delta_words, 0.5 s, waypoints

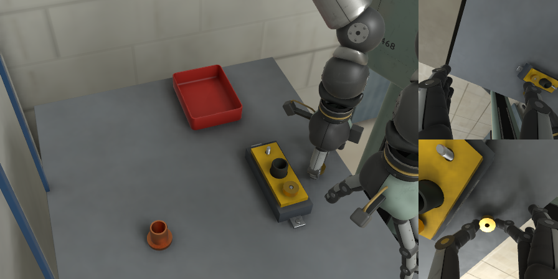R 235 761 625, -1 100 -1, 46 1 89, 22, tips 0 -22 144, 23 78 145, 0 17 145, -23 78 145. L 248 602 378, 0 100 0, -65 0 76, 126, tips 0 76 145, 23 -74 147, 0 -74 147, -23 -74 147. Base. Camera 785, 1 74 67, 100 -2 0

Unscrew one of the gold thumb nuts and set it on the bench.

R down 8 tipaway 0 close 14t500502499i500500500m500497500r500500500 L right 0 tipaway 0 B500500500
